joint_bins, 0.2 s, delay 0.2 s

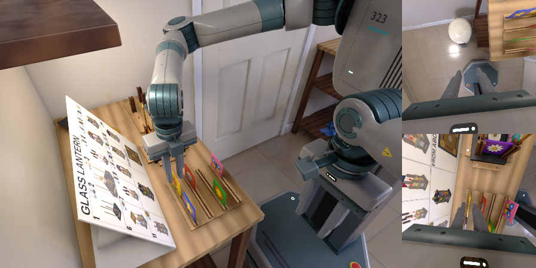R joints 72 35 -84 102 75 -88 153, 592 -166 81, 0 0 -100, -100 -5 0, 22. L joints 88 38 -94 138 85 -88 104, 407 141 178, 0 0 -100, 6 -100 0, 46. Torso joints 755. Base. Camera 719 265 630, -33 -67 -66, -90 45 -1

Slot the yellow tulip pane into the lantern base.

128 128 128 128 128 128 128 43 128 128 128 128 128 128 128 91 128 128 128 128
